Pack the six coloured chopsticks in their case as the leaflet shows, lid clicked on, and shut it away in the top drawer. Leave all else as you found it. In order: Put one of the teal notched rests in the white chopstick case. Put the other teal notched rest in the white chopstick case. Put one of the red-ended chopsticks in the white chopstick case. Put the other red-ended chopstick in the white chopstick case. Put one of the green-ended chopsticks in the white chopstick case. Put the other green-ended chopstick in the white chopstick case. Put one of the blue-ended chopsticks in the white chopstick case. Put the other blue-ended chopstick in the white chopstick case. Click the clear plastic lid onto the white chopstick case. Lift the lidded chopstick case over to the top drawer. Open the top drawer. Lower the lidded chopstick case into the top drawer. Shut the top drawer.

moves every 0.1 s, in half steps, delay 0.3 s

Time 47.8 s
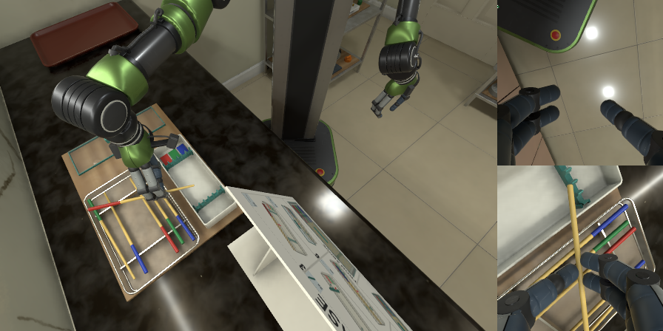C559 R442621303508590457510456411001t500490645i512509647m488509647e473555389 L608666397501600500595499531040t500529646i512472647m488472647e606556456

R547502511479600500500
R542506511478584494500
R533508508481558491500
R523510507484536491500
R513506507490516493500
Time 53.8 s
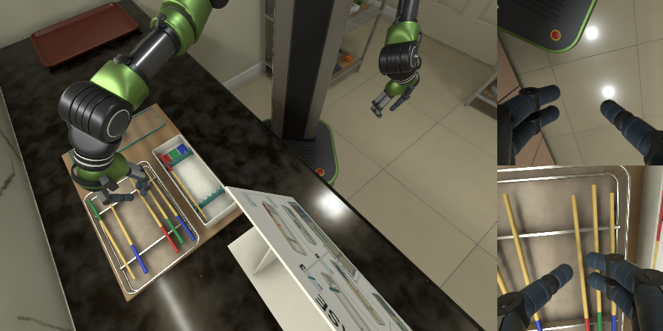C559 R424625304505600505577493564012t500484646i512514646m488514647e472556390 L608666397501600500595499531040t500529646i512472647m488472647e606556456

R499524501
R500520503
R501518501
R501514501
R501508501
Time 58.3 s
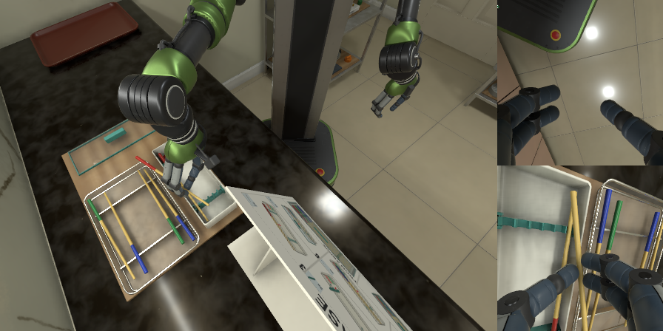C559 R455623306474589462445454430002t500490645i512509646m488509646e481559398 L608666397501600500595499531040t500529646i512472647m488472647e606556456

hold
hold
R500500503
hold
hold
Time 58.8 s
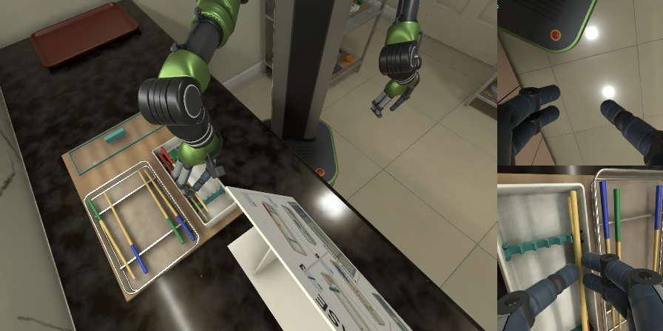C559 R459625307467588466429453447002t500490645i512509646m488509646e483560400 L608666397501600500595499531040t500529646i512472647m488472647e606556456

R501502501
R501506501501500501500
R501514501
R501520501503498503500
R501522501
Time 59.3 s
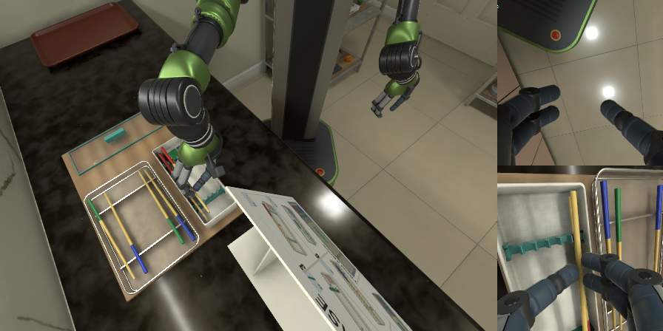C559 R459625307467588466429453447002t500490645i512509646m488509646e483560400 L608666397501600500595499531040t500529646i512472647m488472647e606556456

R501520501
R500514503
R500510503t500504499i500496499m500496499
Rt500501500i500499500m500499500
Rt500499500i500501500m500501500
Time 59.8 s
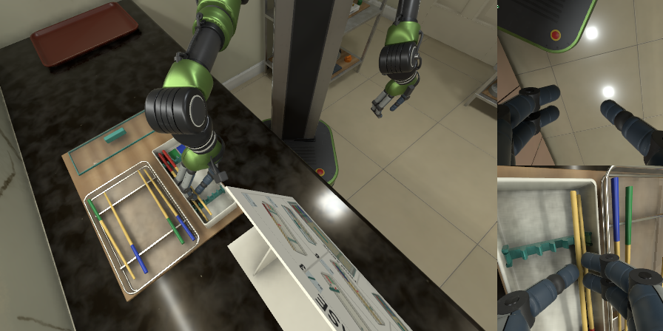C559 R459630306466588467430453446002t500490645i512509646m488509646e483560399 L608666397501600500595499531040t500529646i512472647m488472647e606556456

Rt500498500i500502500m500502500
Rt500497500i500504500m500503500
Rm500503500
Rt500498500m500503500
Rt500498500
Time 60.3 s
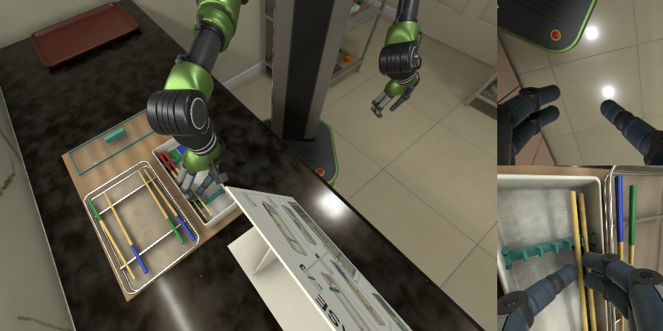C559 R459631307466588467430453446005t500488645i512511647m488511647e483560399 L608666397501600500595499531040t500529646i512472647m488472647e606556456

hold
hold
hold
hold
R499488501
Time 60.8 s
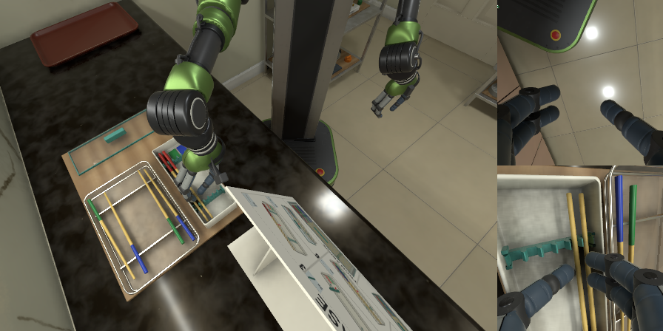C559 R459631307466588467430453446011t500485646i512514647m488514647e483560399 L608666397501600500595499531040t500529646i512472647m488472647e606556456

R499478501500498500500
R494466503500486500500
R489460503504468498500
R478464504507438495500
R465474503511410494500
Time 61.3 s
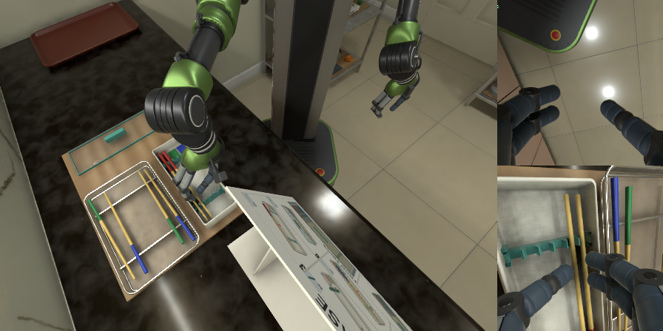C559 R459629306466588467431453445012t500485646i512514647m488514647e483560399 L608666397501600500595499531040t500529646i512472647m488472647e606556456

R456484503515386495500
R453490503518374498500
R453492503518370501500
R455494502519368503500
R455492502519368506500
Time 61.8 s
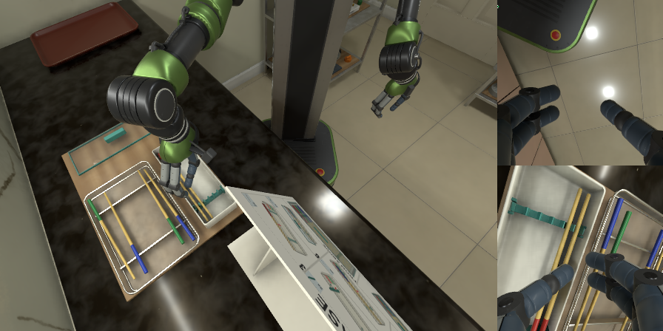C559 R453623307490591460471459414012t500485646i512514647m488514647e480559396 L608666397501600500595499531040t500529646i512472647m488472647e606556456

R458492502517366511500
R458492502515366514500
R458492502512366516500
R458492502508368518500
R459494503504368520500
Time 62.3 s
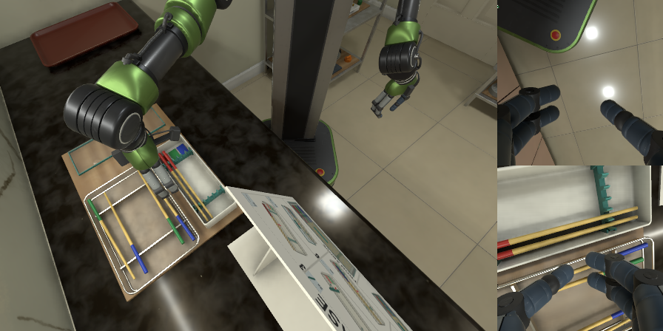C559 R444622307519596479558471424012t500485646i512514647m488514647e474554386 L608666397501600500595499531040t500529646i512472647m488472647e606556456

R460496502500368521500
R460498502495372520500
R463506502494384519500
R468514503492402515500
R476520502493428510500
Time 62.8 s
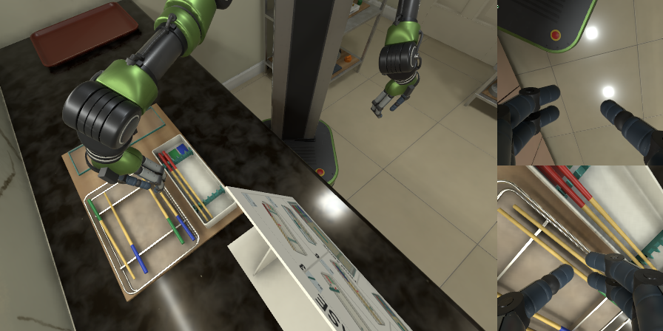C559 R435621307516599502599484506012t500485646i512514647m488514647e474554387 L608666397501600500595499531040t500529646i512472647m488472647e606556456

R483520504495454506500
R493512502496476502500
R497506503497490500500
hold
hold
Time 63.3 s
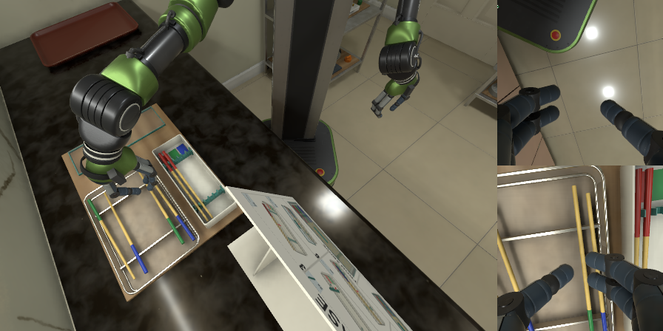C559 R428624307505600505579493561012t500485646i512514647m488514647e474557393 L608666397501600500595499531040t500529646i512472647m488472647e606556456

hold
R501502501
R503508500
R504518501500502500500
R504524501
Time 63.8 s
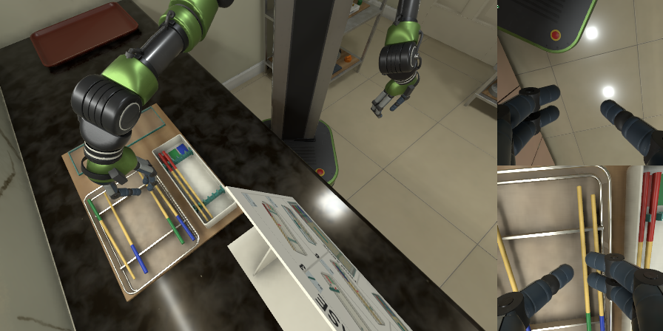C559 R428625308505600504578493563012t500485646i512514647m488514647e474557394 L608666397501600500595499531040t500529646i512472647m488472647e606556456

R503524503500502500500
R501520501
R501516501
R501514501
R501512501
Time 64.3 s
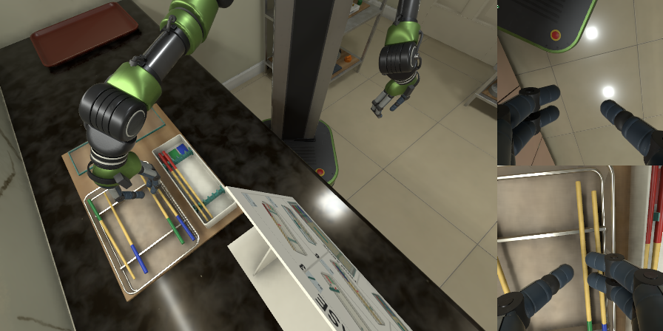C559 R429629307505600504578493562012t500485646i512514647m488514647e474557393 L608666396501600500595499531040t500529646i512472647m488472647e606556456

R501510501
R501508501
hold
R500502503
hold
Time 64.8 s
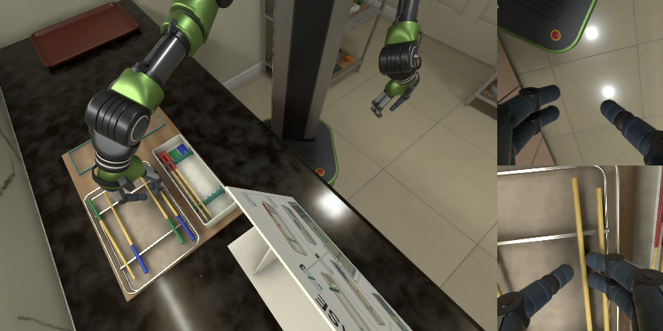C559 R429632307505600504578493562012t500485646i512514647m488514647e474557393 L608666397501600500595499531040t500529646i512472647m488472647e606556456

Rt500504500i500495500m500495500
Rt500505500i500494500
Rt500505500i500494500m500494500
Rt500505500i500494500m500494500
Rt500502499i500498499m500498499
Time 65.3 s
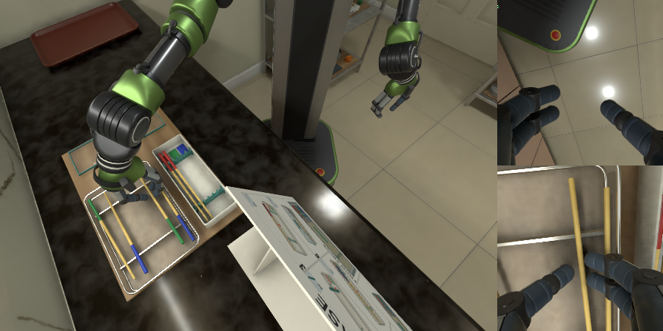C559 R429633307505600504578493562008t500487646i512512647m488512647e474557393 L608666397501600500595499531040t500529646i512472647m488472647e606556456

Rt500505498i500496498m500496498
Rt500506497i500495497m500496497
Rt500507497m500495498
Ri500495498
hold
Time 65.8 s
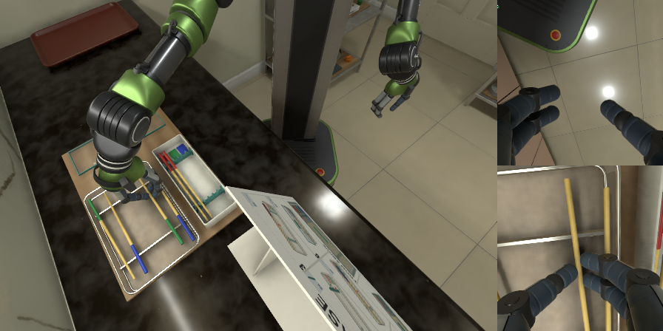C559 R429633307505600504578493562002t500489646i512508647m488509647e474557393 L608666397501600500595499531040t500529646i512472647m488472647e606556456

R501498501
hold
hold
R501490501
R501480501500502500500
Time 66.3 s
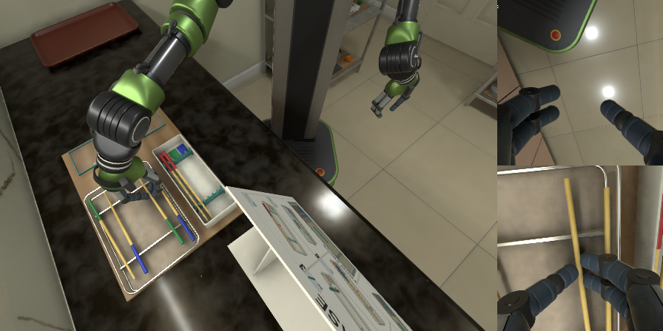C559 R429633307505600504578493562002t500490645i512508647m488509647e474557393 L608666397501600500595499531040t500529646i512472647m488472647e606556456

R501462501500504500500
R503450503500508500500
R509448502499524499500
R517458505500546497500
R527472506501574499500
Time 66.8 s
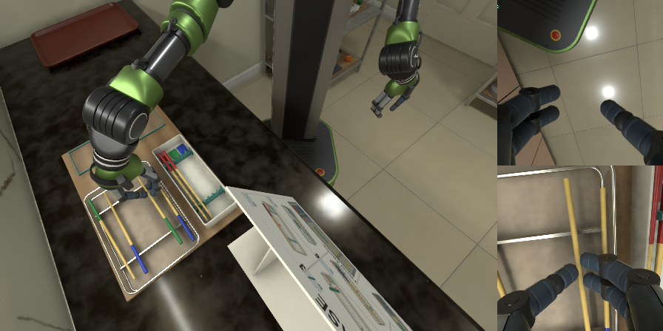C559 R429629307505600504579493561002t500490645i512508647m488509647e474557393 L608666397501600500595499531040t500529646i512472647m488472647e606556456

R536484506503598497500
R538494505503612497500
R540496507503618497500
R540498507501618499500
R541498508500618497500
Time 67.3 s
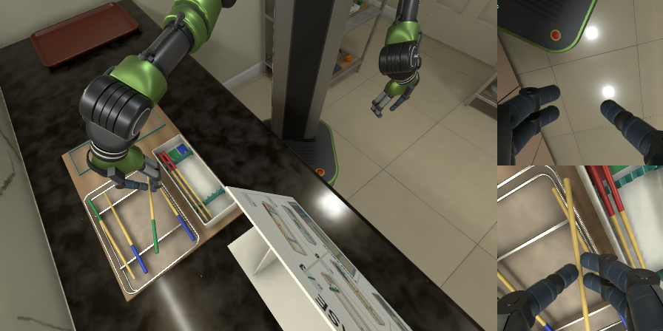C559 R434622308509600501598491519002t500490645i512508647m488509647e476557392 L608666397501600500595499531040t500529646i512472647m488472647e606556456

R543498509498618496500
R543498509496618496500
R543496509487614493500
R544498511476612494500
R543498512467610492500
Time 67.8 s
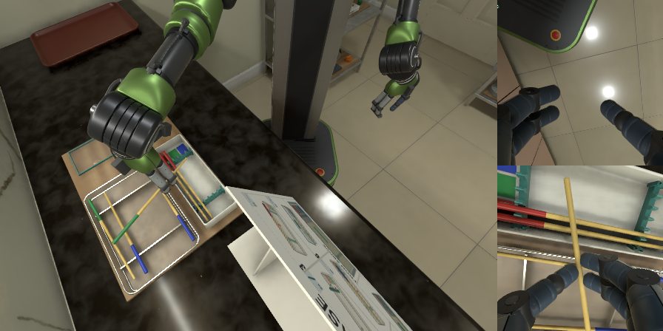C559 R442622309508599492578489438002t500490645i512508647m488509647e476554385 L608666397501600500595499531040t500529646i512472647m488472647e606556456

R543498512464610492500
R542498511470612489500
R540500510478614483500
R538500505491612481500
R537502504502608477500
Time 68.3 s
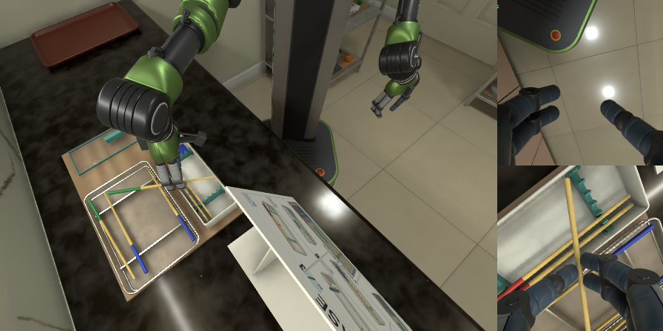C559 R451622310497595470508470405002t500490645i512508647m488509647e478557392 L608666397501600500595499531040t500529646i512472647m488472647e606556456

R536508503514592475500
R530514503523574475500
R523516502525550479500
R514514502519530485500
R509508502511514491500
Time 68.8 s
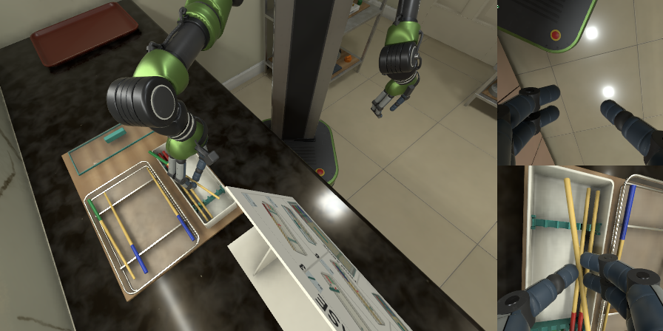C559 R459623311487596475436472429002t500490645i512508647m488509647e480559396 L608666397501600500595499531040t500529646i512472647m488472647e606556456

hold
hold
hold
hold
R500502503
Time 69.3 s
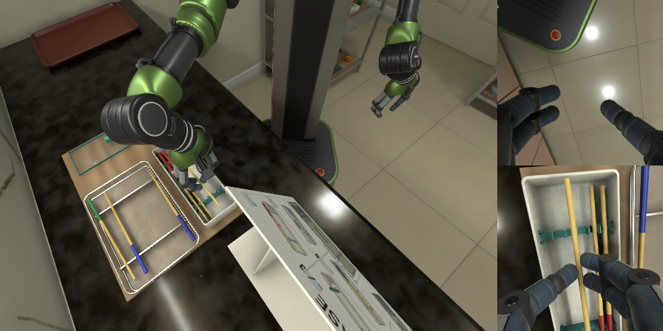C559 R462626311492599487422486440002t500490645i512508647m488509647e477556390 L608666397501600500595499531040t500529646i512472647m488472647e606556456

R500508503501502501500
R502514504
R502520504504504501500
R502520504
R500520503
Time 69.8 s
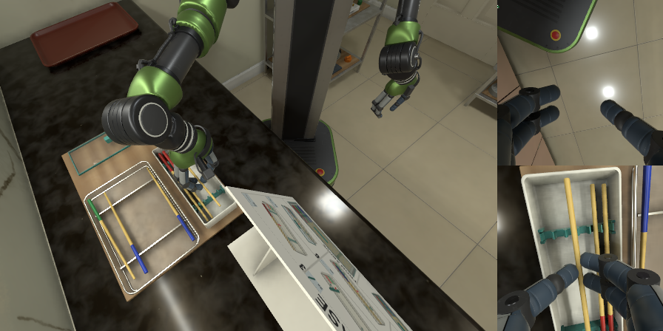C559 R462626312492599488421486440002t500490645i512508647m488509647e477556390 L608666397501600500595499531040t500529646i512472647m488472647e606556456

R501514501
R500510500t500504499i500496499
Rt500501500i500499500m500499500
Rt500499500i500501500m500501500
R500498503t500498500i500502500m500502500
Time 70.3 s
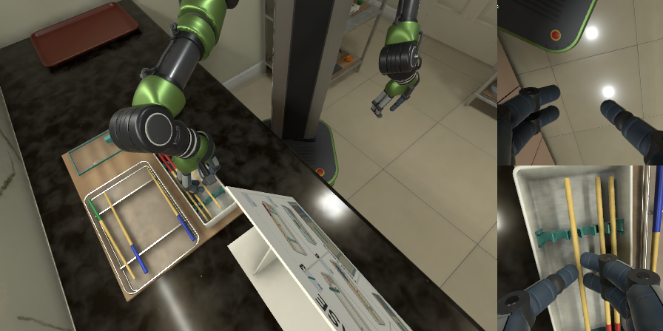C559 R462631312491599490421487441002t500490645i512508647m488509647e477556388 L608666397501600500595499531040t500529646i512472647m488472647e606556456

Rt500497500i500503500m500504500
Rt500496500i500504500m500504500
Ri500504500
hold
hold
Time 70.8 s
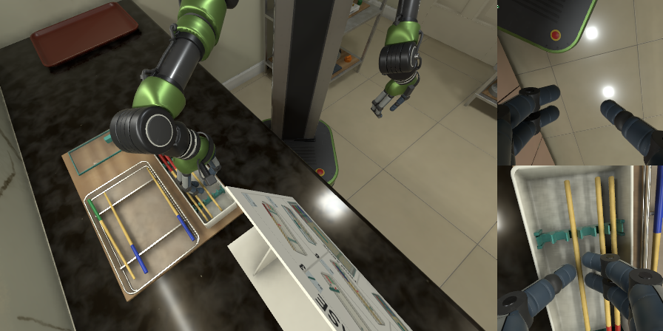C559 R462631312491599490421487441008t500487646i512511647m488512647e477556388 L608666397501600500595499531040t500529646i512472647m488472647e606556456

Rt500499500
hold
Rt500498500
hold
hold
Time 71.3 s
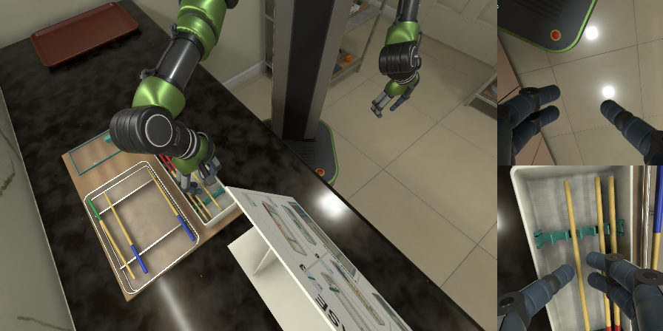C559 R462631312491599490421487441011t500486645i512514647m488514647e477555388 L608666397501600500595499531040t500529646i512472647m488472647e606556456

R501490501497500500500
R500480503493500502500
R496466502487494505500
R486458498482480508500i500500499
R467464492478452515500t500501500
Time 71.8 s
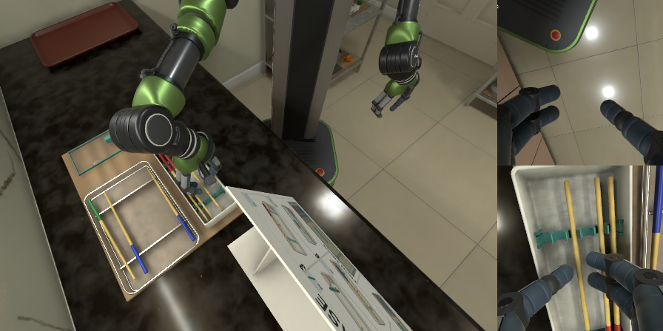C559 R462630312491599489421486441013t500484645i512514647m488514647e477556388 L608666397501600500595499531040t500529646i512472647m488472647e606556456

R451474485480422519500
R440486480487398520500
R434490475500386521500
R432492473518382516500
R434494472535382513500
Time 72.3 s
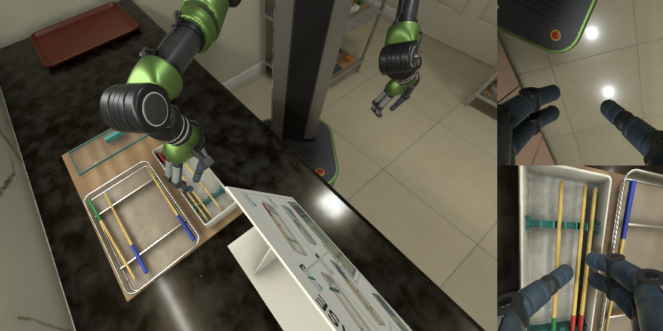C559 R456624310489596473444471423012t500485645i512514646m488514647e478558393 L608666397501600500595499531040t500529646i512472647m488472647e606556456

R432492470547386508500
R431492469550388508500
R429490468540384510500
R429490471527380512500
R428492472516374512500
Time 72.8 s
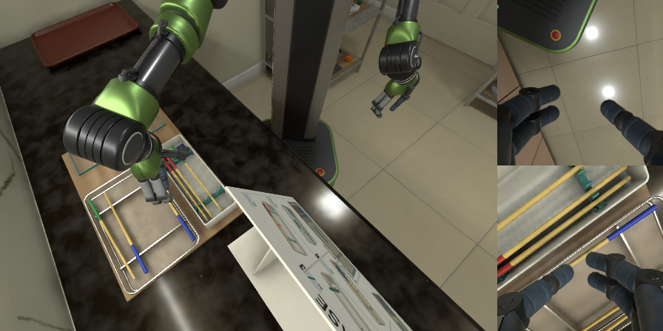C559 R442623303501599485524485404012t500485645i512514646m488514647e473550378 L608666397501600500595499531040t500529646i512472647m488472647e606556456

R427492473508372512500
R425494472503370514500
R425494472501370514500
R427496471498372514500
R429498473495376512500
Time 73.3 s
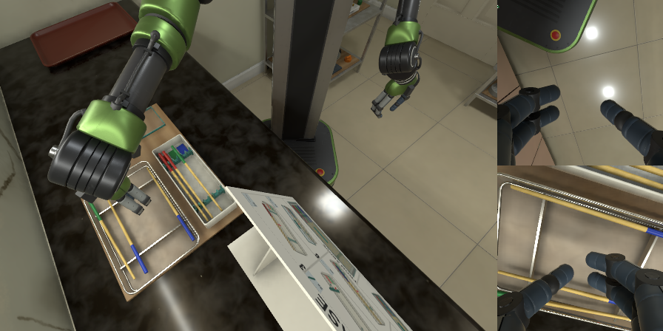C559 R426622297498600503591503459012t500485645i512514646m488514647e469542366 L608666397501600500595499531040t500529646i512472647m488472647e606555456

R438508476492388512500
R450516481492404509500
R465520487492430506500
R478516491492454503500
R491512498
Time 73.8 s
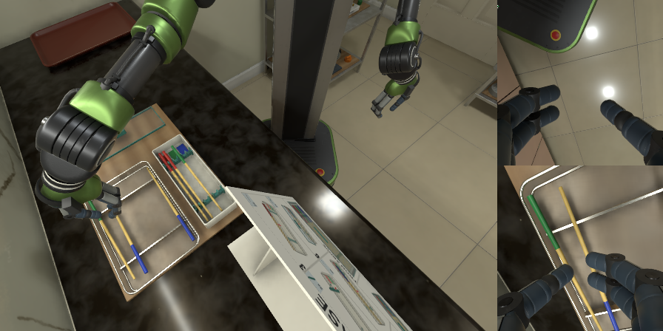C559 R411622291490599497589510545012t500485645i512514646m488514647e467548377 L608666397501600500595499531040t500529646i512472647m488472647e606556456

hold
R501500501
R501498501
R501498501500500500500
hold
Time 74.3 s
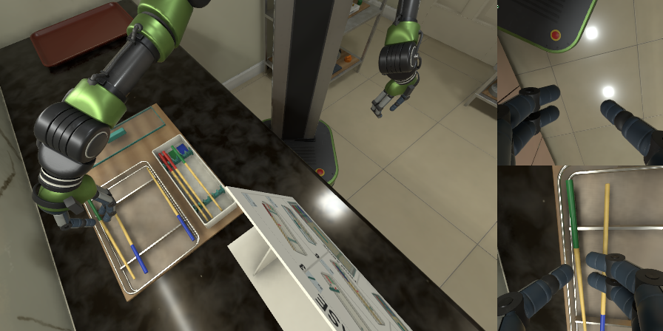C559 R407625290490599491573514566012t500485645i512514646m488514647e465549380 L608666397501600500595499531040t500529646i512472647m488472647e606556456

hold
R501502501t500501500i500499500m500497499
R500508500t500505498i500497499m500495498
R497516500t500501500i500499500m500498499
R496524499t500503499i500498499m500497499
